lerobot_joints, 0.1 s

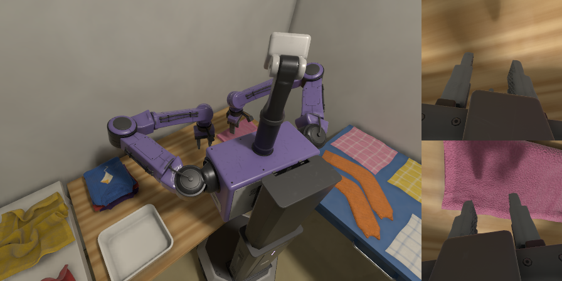R joints 123 38 55 120 -54 -83 60, 423 -136 84, 6 -8 -99, 59 -80 10, 42. L joints 109 37 74 126 -52 -94 100, 363 73 100, 1 1 -100, -24 -97 -1, 45. Torso joints 643. Base. Camera -265 331 865, 62 -29 -73, -41 -91 1
{"right_j1.pos": 122.8, "right_j2.pos": 37.6, "right_j3.pos": 55.2, "right_j4.pos": 120.3, "right_j5.pos": -54.3, "right_j6.pos": -83.2, "right_j7.pos": 60.5, "right_grip.pos": 45, "left_j1.pos": 109.4, "left_j2.pos": 36.8, "left_j3.pos": 74.2, "left_j4.pos": 125.7, "left_j5.pos": -51.8, "left_j6.pos": -93.8, "left_j7.pos": 99.9, "left_grip.pos": 48, "t1.pos": 642.7, "forward.pos": 0.0, "left.pos": 0.0, "turn_left.pos": 0.0}

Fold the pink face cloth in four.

{"right_j1.pos": 122.1, "right_j2.pos": 30.3, "right_j3.pos": 54.5, "right_j4.pos": 117.1, "right_j5.pos": -53.2, "right_j6.pos": -80.5, "right_j7.pos": 72.7, "right_grip.pos": 45, "left_j1.pos": 111.4, "left_j2.pos": 39.8, "left_j3.pos": 72.3, "left_j4.pos": 126.9, "left_j5.pos": -51.4, "left_j6.pos": -93.2, "left_j7.pos": 107.3, "left_grip.pos": 48, "t1.pos": 641.7, "forward.pos": 0.0, "left.pos": 0.0, "turn_left.pos": 0.0}
